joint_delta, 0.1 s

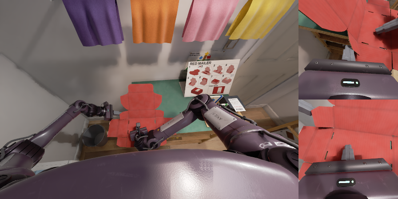R joints 57 8 -131 94 11 -73 111, 372 60 863, 71 16 -69, 21 -98 0, 0. L joints 28 45 -48 68 -56 18 8, 481 186 884, 13 -76 -64, -99 -17 -1, 0. Torso joints 888. Base. Head -5 56. Camera 124 -4 1587, 56 -5 -83, -9 -100 0

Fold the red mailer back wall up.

R429567642502378549454500 L449535529598517469542500 T499 B500500500
